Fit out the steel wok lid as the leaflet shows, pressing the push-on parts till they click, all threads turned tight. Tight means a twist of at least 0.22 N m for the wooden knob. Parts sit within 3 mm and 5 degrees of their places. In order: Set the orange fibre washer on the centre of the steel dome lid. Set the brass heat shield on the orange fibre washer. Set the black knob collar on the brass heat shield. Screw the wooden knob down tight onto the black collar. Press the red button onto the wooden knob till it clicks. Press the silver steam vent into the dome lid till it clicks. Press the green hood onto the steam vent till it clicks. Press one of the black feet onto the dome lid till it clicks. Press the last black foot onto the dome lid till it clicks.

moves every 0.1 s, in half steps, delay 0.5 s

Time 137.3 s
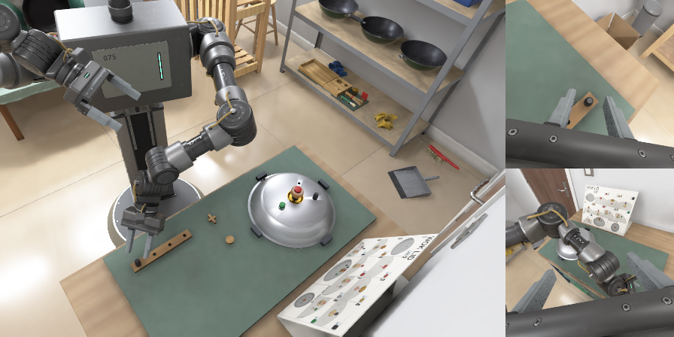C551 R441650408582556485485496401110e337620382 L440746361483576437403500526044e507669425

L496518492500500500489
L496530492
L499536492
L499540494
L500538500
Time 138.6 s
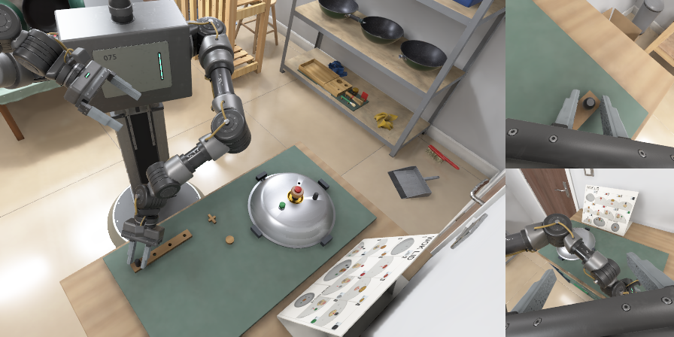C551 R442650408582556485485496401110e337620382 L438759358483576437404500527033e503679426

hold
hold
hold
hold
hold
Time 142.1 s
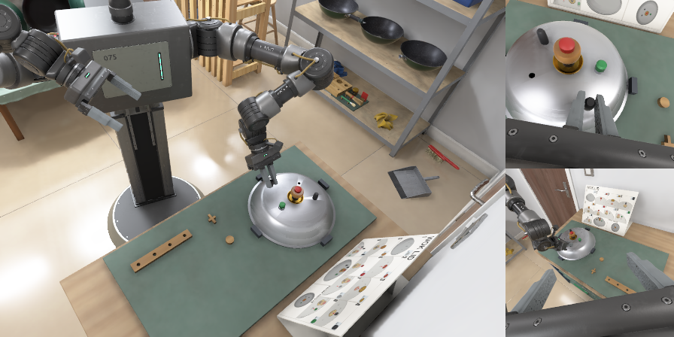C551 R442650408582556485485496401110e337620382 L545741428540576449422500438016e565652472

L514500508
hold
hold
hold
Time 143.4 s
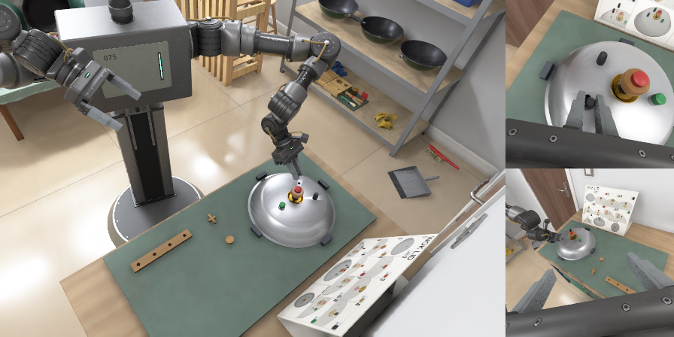C551 R442650408582556485485496401110e337620382 L568742438549576456433500426016e576658504

L500516500
L500518500
L501518498
L501518498
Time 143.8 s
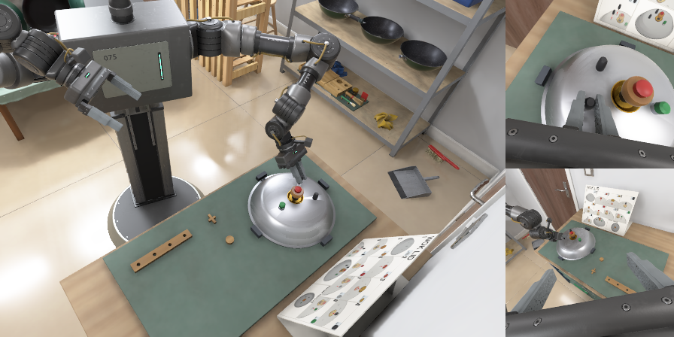C551 R442650408582556485485496401110e337620382 L570744436549576456433500426016e576659505

L502524497
L502524497
hold
hold
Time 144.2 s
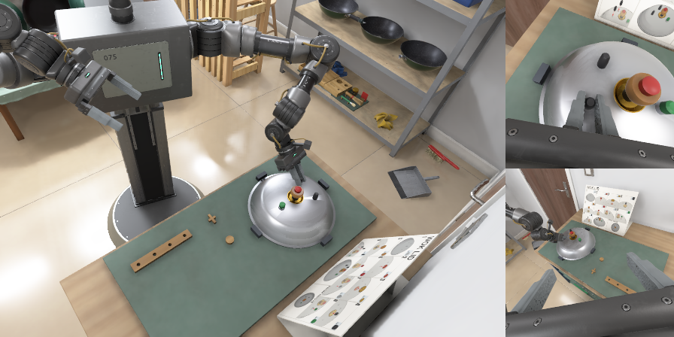C551 R442650408582556485485495401110e337620382 L570747435549575456433500426016e576661506

L501514498
L500504500
L500500500
L498496499
hold
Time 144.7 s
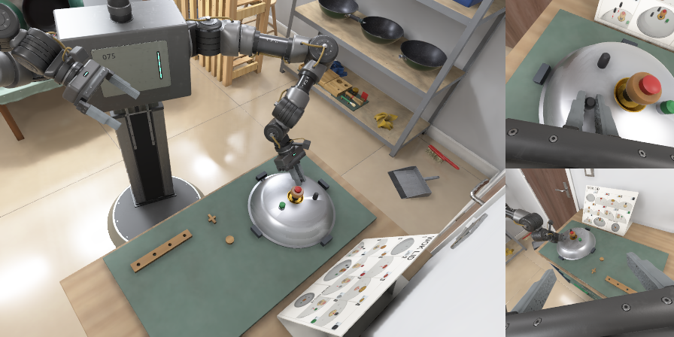C551 R441650409582555485485495401110e337620382 L570747436550574455433500426016e576662506

hold
hold
hold
L498498499
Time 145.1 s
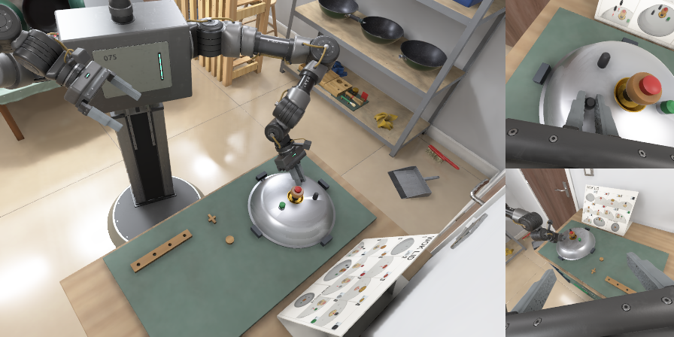C551 R442650408582556485485496401110e337620382 L570747436549575456433500426016e576661506

L498502499500500500511
hold
hold
hold
hold
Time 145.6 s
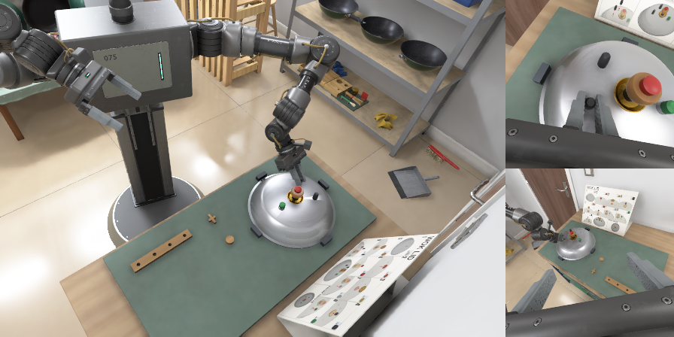C551 R442650408582556485485496401110e337620382 L570747435549576456433500426016e576661505

L500500503
hold
hold
hold
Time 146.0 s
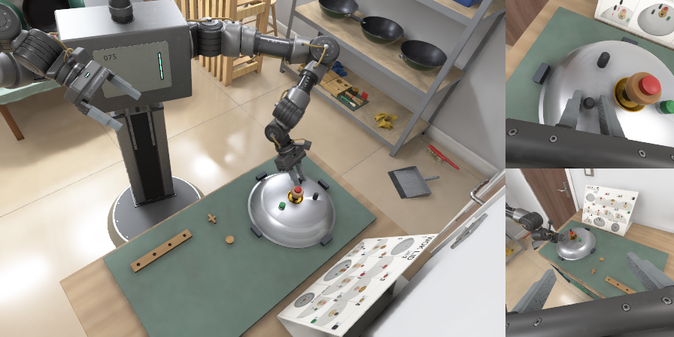C551 R442650408582556485485496401110e337620382 L570747435549576456433500426027e576661505

hold
L500490500
L500476500500500500508
L504456505500496500500e499468494
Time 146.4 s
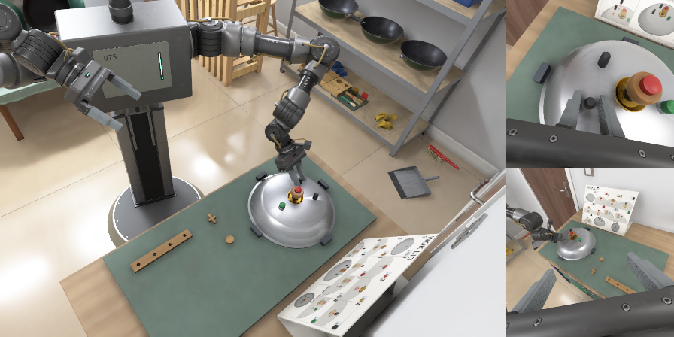C551 R442650408582556485485496401110e337620382 L570747436549576456433500426027e576661506

L512438514500492500522
L530430536500486500500
L550432559501480498515
L562432574501478498500
L563434575500478500506
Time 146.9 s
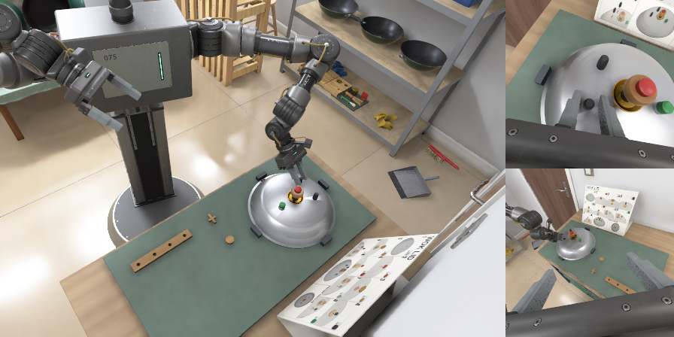C551 R442650408582556485485496401110e337620382 L570744436549576456433500426034e576660506

L560454569500480500500
L552474561500482500500
L536494541501488498500
L525502527501492498500
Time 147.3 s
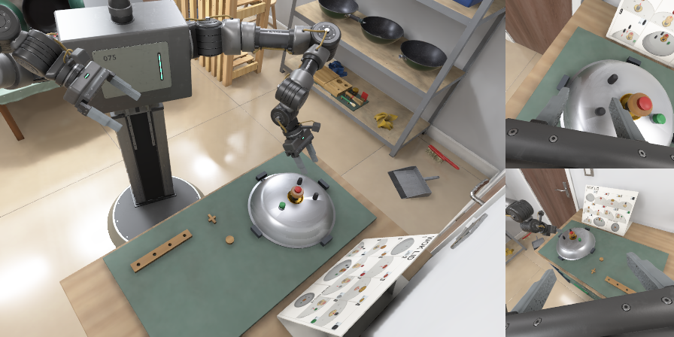C551 R442650408582556485485496401110e337620382 L577730444553575461441500419064e576653512

L513504513
L504502505
hold
hold
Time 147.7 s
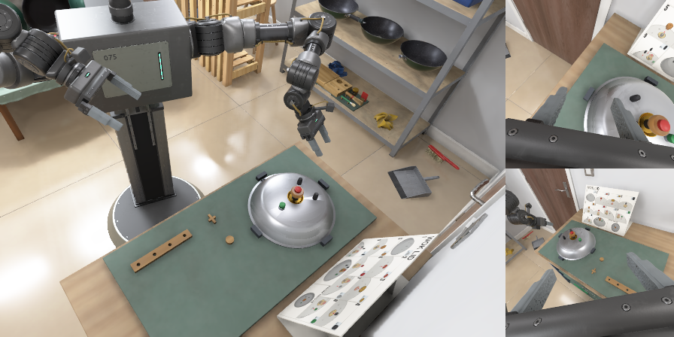C551 R442650408582556485485496401110e337620382 L588722457557576468452499412069e575654530

hold
hold
hold
hold
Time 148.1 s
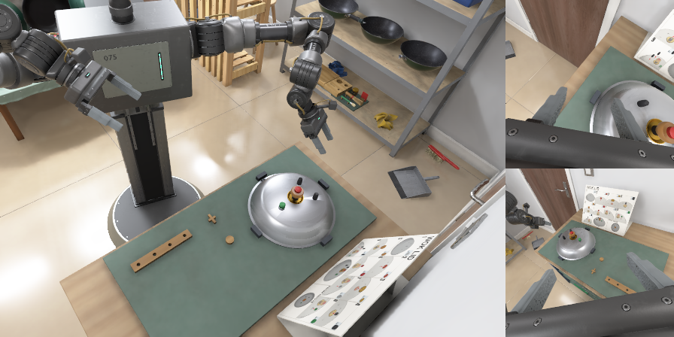C551 R442650408582556485485496401110e337620382 L590723460558575470454500411069e575655533

hold
hold
hold
hold
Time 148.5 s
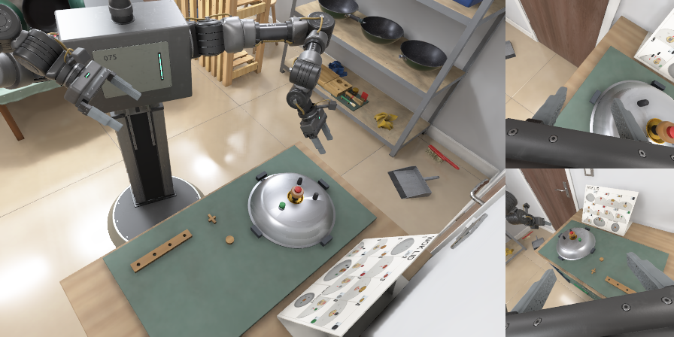C551 R442650408582556485485496401110e337620382 L590723460558575470454500411069e575655533

hold
hold
hold
hold
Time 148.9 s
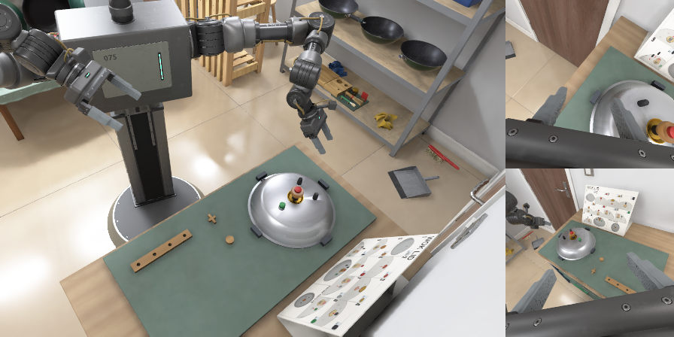C551 R442650408582556485485496401110e337620382 L590723460558575470454500411069e575655533

done
